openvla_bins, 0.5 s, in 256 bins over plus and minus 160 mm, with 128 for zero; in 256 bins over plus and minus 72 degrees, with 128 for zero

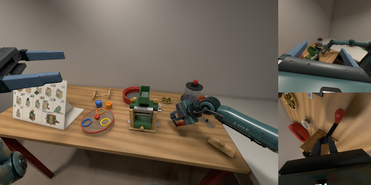R 195 135 598, -43 39 82, 27 91 -30, 23. L -190 -65 244, 90 -18 40, 43 60 -68, 110. Base. Camera 1434, 0 -83 -56

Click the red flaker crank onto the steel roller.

119 105 117 134 103 164 0 128 128 128 128 128 128 255 128 128 128
